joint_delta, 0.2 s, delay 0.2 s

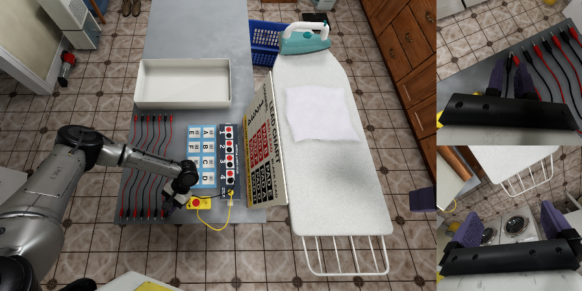R joints -13 116 11 131 108 -71 43, 355 -376 477, 0 0 -100, 0 -100 0, 94. L joints 48 35 -109 97 88 -88 49, 205 209 61, -74 25 -63, 32 95 0, 21. Torso joints 627. Head 17 69. Camera 213 16 850, 34 11 -93, 30 -96 0

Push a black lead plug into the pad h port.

L488490498471495506486500 E501500
